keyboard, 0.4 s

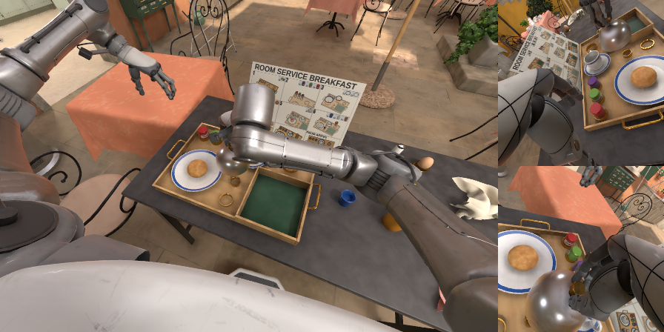R -51 440 390, 2 100 -1, -44 1 90, 14, tips 16 35 134, 26 67 135, 7 64 135, -12 46 60. L -331 406 603, 0 100 0, -100 0 9, 95, tips 10 5 134, 26 -106 136, 6 -107 135, -11 -44 71. Base. Head 14 54. Camera 1458, 0 82 58, 100 0 0

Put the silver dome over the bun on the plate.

R> a78 f4 w14 q6 x14 L> x1
